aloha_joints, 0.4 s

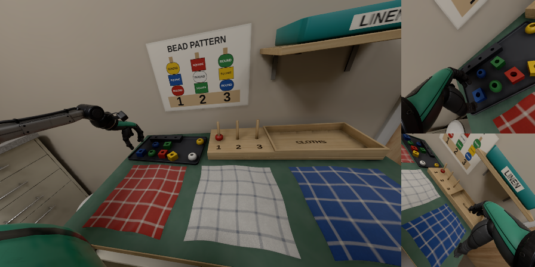R joints 99 55 -42 107 -90 92 -173, 515 -189 265, 9 0 -100, 74 67 7, 96, tips 15 -12 123, 21 106 124, 4 106 125, -13 107 122, -28 104 102. L joints 52 112 -46 96 101 -45 10, 465 604 75, -1 0 -100, -95 -31 1, 46, tips 15 -16 124, 24 -77 125, 6 -77 125, -10 -40 66, -21 -39 59. Torso joints 141. Base. Head 32 17. Camera 200 49 380, 71 50 -50, 50 -85 -14
[0.913, 1.962, -0.806, 1.670, 1.764, -0.791, 0.175, 0.48, 0.015, -0.016, 0.124, 0.024, -0.077, 0.125, 0.006, -0.077, 0.125, -0.010, -0.040, 0.066, -0.021, -0.039, 0.059, 1.732, 0.964, -0.725, 1.874, -1.562, 1.611, -3.014, 1.00, 0.015, -0.012, 0.123, 0.021, 0.106, 0.124, 0.004, 0.106, 0.125, -0.013, 0.107, 0.122, -0.028, 0.104, 0.102, 0.141, 0.000, 0.000, 0.000, 0.551, 0.299]

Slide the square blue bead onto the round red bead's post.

[0.893, 1.947, -0.827, 1.677, 1.731, -0.750, 0.211, 0.48, 0.015, -0.017, 0.124, 0.024, -0.077, 0.125, 0.006, -0.077, 0.125, -0.010, -0.040, 0.066, -0.021, -0.039, 0.059, 1.732, 0.964, -0.726, 1.874, -1.563, 1.611, -3.014, 1.00, 0.015, -0.012, 0.123, 0.021, 0.106, 0.124, 0.004, 0.106, 0.125, -0.013, 0.107, 0.122, -0.028, 0.104, 0.102, 0.141, 0.000, 0.000, 0.000, 0.551, 0.299]
